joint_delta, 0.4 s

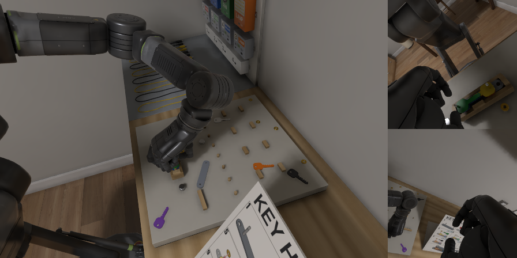R joints 134 7 -68 92 -82 113 -93, 299 46 563, 0 0 -100, 100 0 0, 11, tips 18 29 106, 17 65 108, 6 44 74, -10 40 66, -21 39 60. L joints 67 33 -81 86 105 -99 -112, 371 148 73, 0 0 -100, 97 26 0, 15, tips 17 -26 107, 17 -68 108, 6 -43 74, -10 -40 65, -22 -40 57. Torso joints 378. Base. Camera 472 -204 533, -8 71 -70, 99 -1 -12

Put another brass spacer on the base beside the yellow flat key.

R501499500499500500500501t500499500i500500500m500500501r500501500l501500500 L493586540553538582658501t500501500i500500500m500500500r500500500l501501502 B500500500
